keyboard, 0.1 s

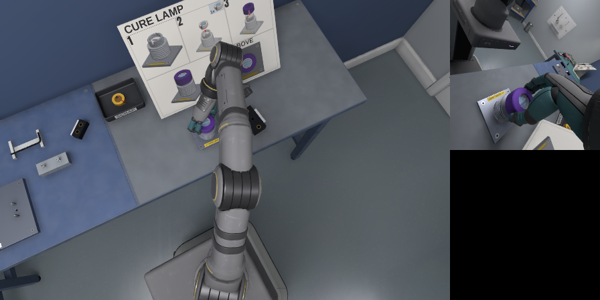R -60 825 332, 0 100 0, -66 0 -75, 47, tips 13 9 105, 18 69 105, 4 68 105. Base. Camera 904, 0 96 29, 100 0 0

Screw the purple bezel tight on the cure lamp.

> e12 x15
